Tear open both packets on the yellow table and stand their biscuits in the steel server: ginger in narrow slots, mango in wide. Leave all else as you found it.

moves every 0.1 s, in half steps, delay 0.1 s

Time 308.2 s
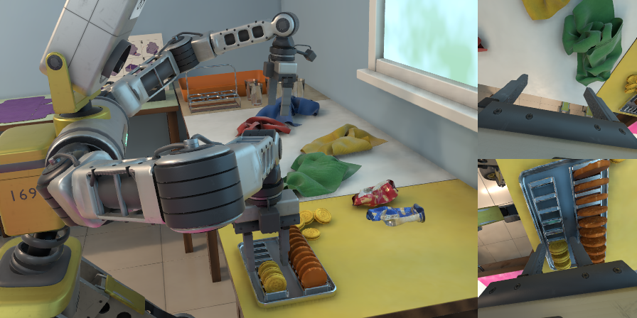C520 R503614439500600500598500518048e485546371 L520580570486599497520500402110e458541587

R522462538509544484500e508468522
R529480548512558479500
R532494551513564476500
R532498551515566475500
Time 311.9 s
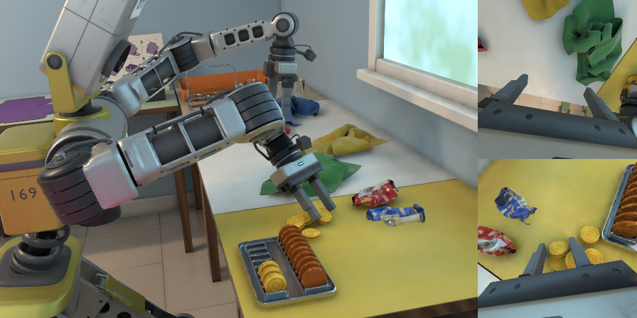C520 R537617488548574453430500428036e501548449 L520580570486599497520500402110e458541587

R500500500500500500497
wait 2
R498488501
R497474502500498500500
R493452497498492504500
R489438491495482511500
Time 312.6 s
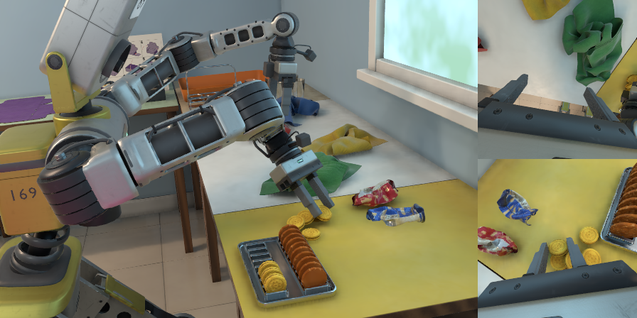C520 R537615488549574453431500428036e501546448 L520580570486599497520500402110e458541587

R482440481491466518500
R476454473488450525500
R475474467486442529500
R473490465484440530500
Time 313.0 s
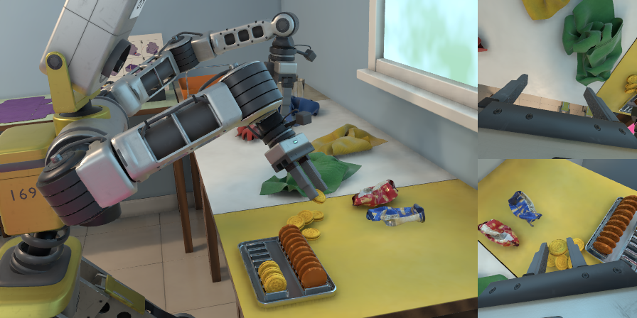C520 R533603485550577461451488414036e501537438 L520580570486599497520500402110e458541587

R475500467483440531500
R475502467483442531500
R472502466483442531500
R472502466483440531500
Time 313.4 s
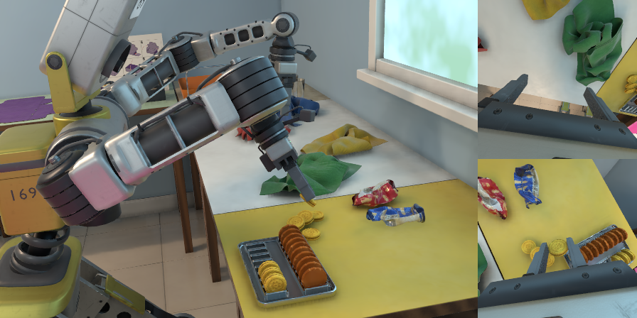C520 R528602477547584472497471404036e501533424 L520580570486599497520500402110e458541587

R472502466483440531500
R472504466484440530500
R471502464484440530500
R471502464483440531500
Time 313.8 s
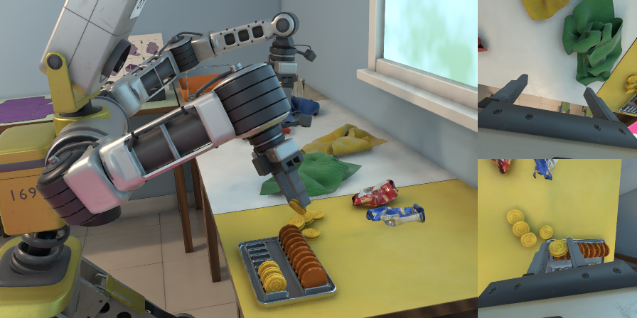C520 R521603470537591481544464418036e501534411 L520580570486599497520500402110e458541587

R471502464483440531500e490504458
R469502463483440531500e490504461
R469502463484440530500e491508462
R469502463484440530500
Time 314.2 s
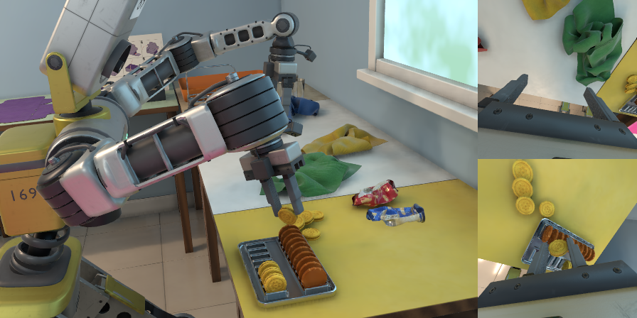C520 R515603462524595483582470451036e499535401 L520580570486599497520500402110e458541587

R470502460483440531500
R469504458483442531500
R467518452485448527500
R466532451489456522500
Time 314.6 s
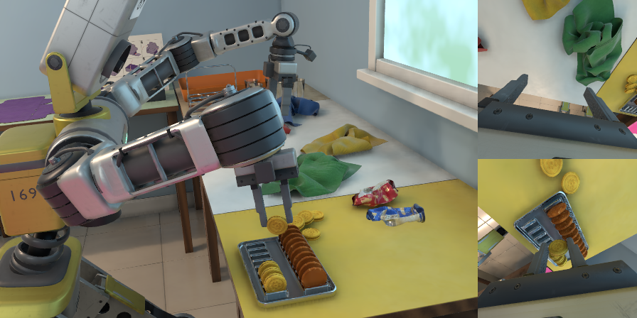C520 R509603454511597479599488494036e498538394 L520580570486599497520500402110e458541587

R472536459491470516500
R481530472496484508500
R488516486498494504500
hold
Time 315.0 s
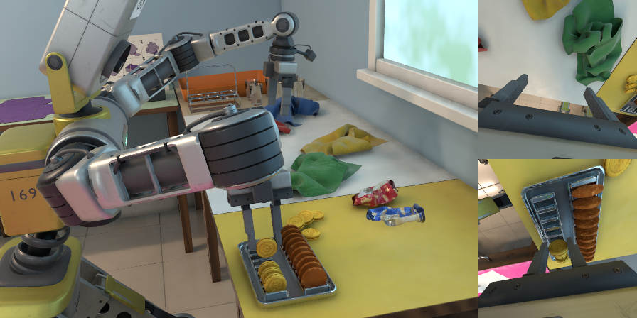C520 R503610445505597475598500518036e497542388 L520580570486599497520500402110e458541587

R500500500
hold
hold
R502504496499500498500
R503508493
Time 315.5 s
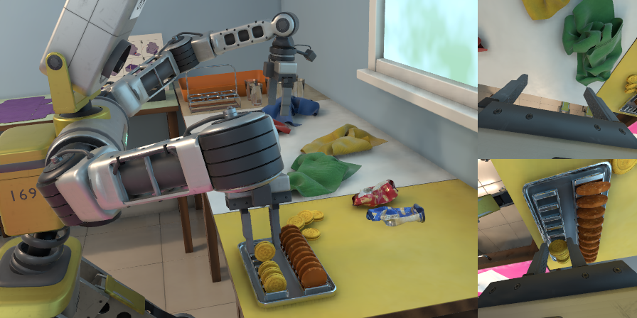C520 R502611444504597474598501519036e497543388 L520580570486599497520500402110e458541587

R501512494
R500516500
R500520500
R500522500
